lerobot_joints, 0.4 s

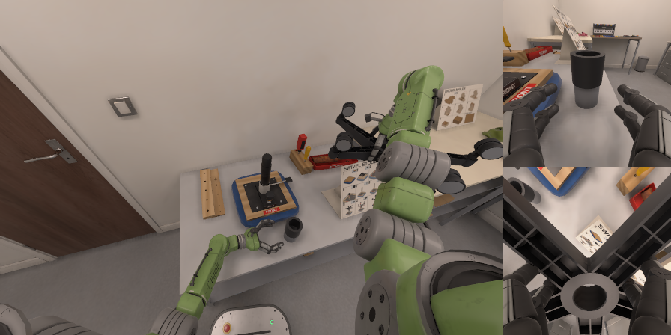R joints 35 67 33 13 119 149 115, 583 -550 1122, 0 0 -100, 86 -51 0, 118, tips 17 -64 145, 18 70 144, -18 45 146, -18 -40 146. L joints -19 -14 32 51 108 -68 1, 426 -150 780, 18 -96 -21, -98 -18 0, 89, tips 19 53 146, 18 -53 146, -18 -53 146, -18 53 146. Torso joints 703. Base. Camera 116 -12 1552, 70 -7 -71, -10 -100 0
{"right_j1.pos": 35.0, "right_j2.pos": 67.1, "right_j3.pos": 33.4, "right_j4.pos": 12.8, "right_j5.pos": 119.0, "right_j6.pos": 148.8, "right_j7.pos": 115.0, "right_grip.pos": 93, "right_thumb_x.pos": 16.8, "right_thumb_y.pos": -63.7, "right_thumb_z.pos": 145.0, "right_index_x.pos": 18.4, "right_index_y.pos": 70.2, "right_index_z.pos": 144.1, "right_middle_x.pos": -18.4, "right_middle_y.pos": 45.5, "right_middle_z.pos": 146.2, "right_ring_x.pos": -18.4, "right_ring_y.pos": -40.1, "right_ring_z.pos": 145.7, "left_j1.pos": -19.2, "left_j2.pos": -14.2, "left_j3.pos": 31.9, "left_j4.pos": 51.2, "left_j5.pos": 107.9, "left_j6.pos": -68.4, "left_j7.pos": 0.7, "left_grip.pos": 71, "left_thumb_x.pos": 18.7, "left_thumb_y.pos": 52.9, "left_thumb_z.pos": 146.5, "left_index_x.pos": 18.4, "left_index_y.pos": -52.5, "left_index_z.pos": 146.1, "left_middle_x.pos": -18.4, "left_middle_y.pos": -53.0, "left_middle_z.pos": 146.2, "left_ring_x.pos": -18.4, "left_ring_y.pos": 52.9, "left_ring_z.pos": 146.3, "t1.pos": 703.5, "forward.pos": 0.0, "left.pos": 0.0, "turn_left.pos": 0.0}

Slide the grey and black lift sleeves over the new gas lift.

{"right_j1.pos": 34.7, "right_j2.pos": 67.0, "right_j3.pos": 34.4, "right_j4.pos": 12.1, "right_j5.pos": 118.0, "right_j6.pos": 149.1, "right_j7.pos": 114.8, "right_grip.pos": 82, "right_thumb_x.pos": 19.6, "right_thumb_y.pos": -1.6, "right_thumb_z.pos": 137.1, "right_index_x.pos": 13.4, "right_index_y.pos": -6.8, "right_index_z.pos": 135.1, "right_middle_x.pos": -21.4, "right_middle_y.pos": -26.5, "right_middle_z.pos": 104.2, "right_ring_x.pos": -21.4, "right_ring_y.pos": 27.9, "right_ring_z.pos": 106.7, "left_j1.pos": -26.7, "left_j2.pos": -5.6, "left_j3.pos": 26.9, "left_j4.pos": 45.4, "left_j5.pos": 109.7, "left_j6.pos": -60.1, "left_j7.pos": -4.7, "left_grip.pos": 71, "left_thumb_x.pos": 18.8, "left_thumb_y.pos": 52.9, "left_thumb_z.pos": 146.5, "left_index_x.pos": 18.4, "left_index_y.pos": -52.6, "left_index_z.pos": 146.1, "left_middle_x.pos": -18.4, "left_middle_y.pos": -53.5, "left_middle_z.pos": 146.1, "left_ring_x.pos": -18.4, "left_ring_y.pos": 53.0, "left_ring_z.pos": 146.1, "t1.pos": 703.9, "forward.pos": 0.0, "left.pos": 0.0, "turn_left.pos": 0.0}
